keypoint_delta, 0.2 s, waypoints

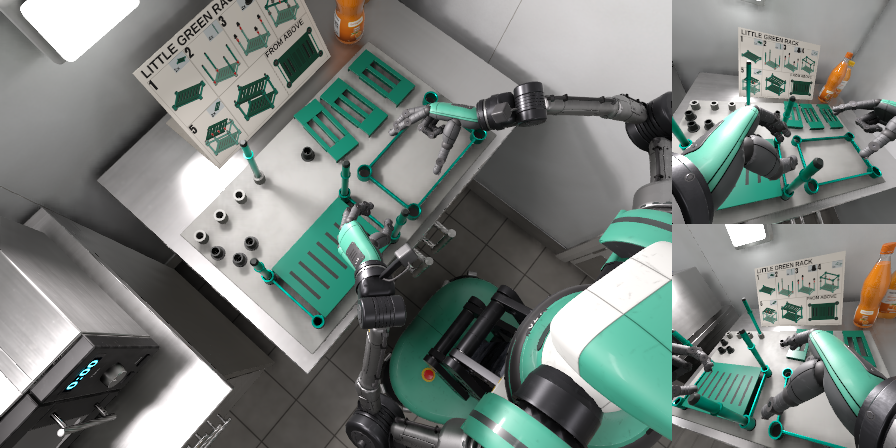R 160 857 384, -54 67 -52, -70 -1 71, 96, tips 15 -12 123, 23 106 124, 6 106 125, -10 40 67, -22 39 59. L 78 857 242, 44 65 62, 81 0 -58, 31, tips 16 -24 124, 23 -70 126, 7 -69 125, -10 -40 59, -22 -40 53. Base. Camera 1069, 0 97 26, 100 0 0

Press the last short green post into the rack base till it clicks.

R500501501499500499499500499t500500500i500500500r500500500l500500500 L461501515484499519469498510t499502500i500498500m499498500r500500503l501501506 B500500500
